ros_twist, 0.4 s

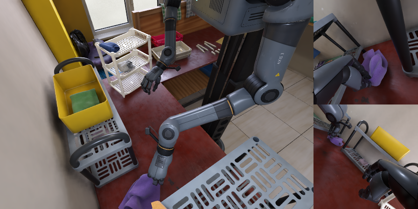R 337 -93 131, 28 12 -95, 86 41 31, 30, tips 17 23 124, 26 70 125, 6 70 124, -15 70 121. L 457 338 69, 2 3 -100, -64 -76 -4, 0, tips 17 -35 125, 24 -52 125, 6 -52 125, -13 -47 121. Base. Camera 500 534 743, -19 -63 -75, -94 33 -3

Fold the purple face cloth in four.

right_twist: {linear: {x: 0.000, y: 0.000, z: 0.000}, angular: {x: 0.00, y: 0.00, z: 0.00}}
right_gripper: {position: 0.030}
right_thumb: {thumb_x: 0.000, thumb_y: 0.000, thumb_z: 0.000}
right_index: {index_x: 0.000, index_y: 0.000, index_z: 0.000}
right_middle: {middle_x: 0.000, middle_y: 0.000, middle_z: 0.000}
right_ring: {ring_x: 0.000, ring_y: 0.000, ring_z: 0.000}
left_twist: {linear: {x: -0.021, y: -0.037, z: 0.090}, angular: {x: -0.06, y: 0.06, z: -0.17}}
left_gripper: {position: 0.000}
left_thumb: {thumb_x: 0.000, thumb_y: 0.000, thumb_z: 0.000}
left_index: {index_x: 0.000, index_y: 0.000, index_z: 0.000}
left_middle: {middle_x: 0.000, middle_y: 0.000, middle_z: 0.000}
left_ring: {ring_x: 0.000, ring_y: 0.000, ring_z: 0.000}
cmd_vel: {linear: {x: 0.000, y: 0.000}, angular: {z: 0.000}}
